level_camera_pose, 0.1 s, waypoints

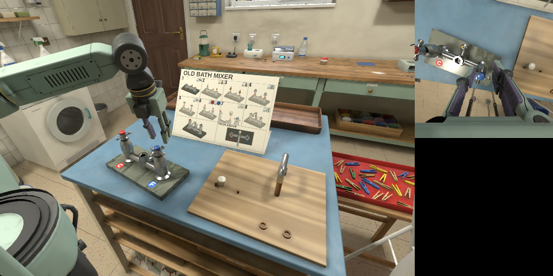R -157 324 516, 5 97 22, 98 0 -22, 35. Base. Camera 508, -2 56 83, 100 4 0
R461581379505597522598500478035 B500500500

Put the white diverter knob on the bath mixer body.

R466581384511588547596503471042 B499500500
